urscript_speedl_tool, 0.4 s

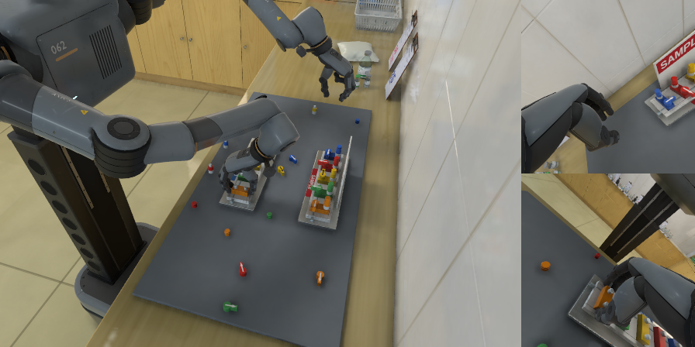R -57 702 681, 1 100 2, -97 1 25, 44, tips 17 15 124, 26 76 125, 6 75 125, -14 42 56. L 226 579 960, 0 100 0, -95 0 31, 30, tips 17 -24 123, 26 -70 125, 6 -70 125, -13 -40 67. Base. Camera 755, 0 69 72, 100 0 0

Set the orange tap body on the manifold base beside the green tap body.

speedl(in_tool([0.000, 0.000, 0.000, 0.00, 0.00, 0.00]), a=5) # right
rq_move(121) # right
set_thumb([-0.003, -0.030, 0.003]) # right
set_index([0.000, 0.020, 0.001]) # right
set_middle([0.000, 0.023, 0.003]) # right
set_ring([0.000, 0.000, 0.000]) # right
speedl(in_tool([0.000, 0.000, 0.000, 0.00, 0.00, 0.00]), a=5) # left
rq_move(175) # left
set_thumb([0.000, 0.000, 0.000]) # left
set_index([0.000, 0.000, 0.000]) # left
set_middle([0.000, 0.000, 0.000]) # left
set_ring([0.000, 0.000, 0.000]) # left
set_base([0.000, 0.000, 0.000])
